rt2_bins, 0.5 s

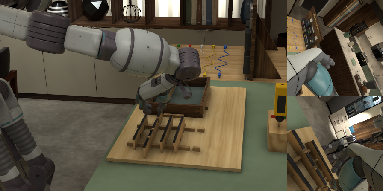R 711 -124 120, -14 50 -85, -97 -26 0, 18, tips 21 39 153, 30 77 154, 5 77 154. L 677 141 657, 84 -49 -21, -39 -83 40, 119, tips 21 14 152, 30 -130 154, 6 -130 154. Camera 1195 -1586 807, -31 87 -38, 95 32 -3

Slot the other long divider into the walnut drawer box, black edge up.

0 129 116 110 139 130 99 216 128 128 128 128 128 128 128 128 128 128 128 128 128 128 128 0 128 128 128 128 128 128 128 128 128
